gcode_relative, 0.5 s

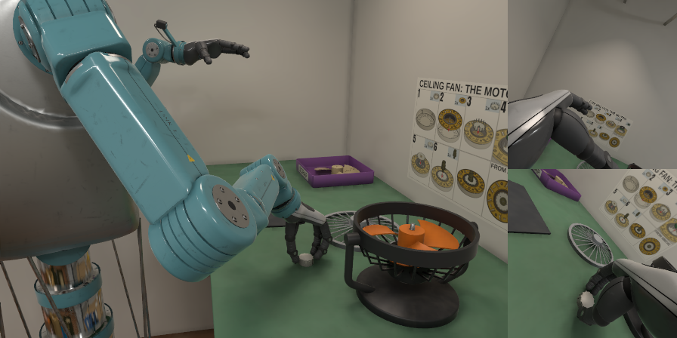R 434 -255 21, 0 0 -100, 99 -15 0, 34, tips 15 22 125, 24 72 125, 7 71 126. L 460 96 431, 10 -96 -26, -98 -5 -19, 96, tips 15 12 123, 21 -106 124, 4 -106 125. Base. Camera -36 -782 431, 52 80 -30, 83 -55 -2

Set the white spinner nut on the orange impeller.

T1 G91 G1 X-0.3 Y-0.5 Z-3.8 A0.0 B0.0 C0.0 S8.8
T1 M100 (thumb) 2.1 16.4 -5.4
T1 M100 (index) -1.0 -8.3 -2.3
T1 M100 (middle) -1.0 -9.2 -3.9
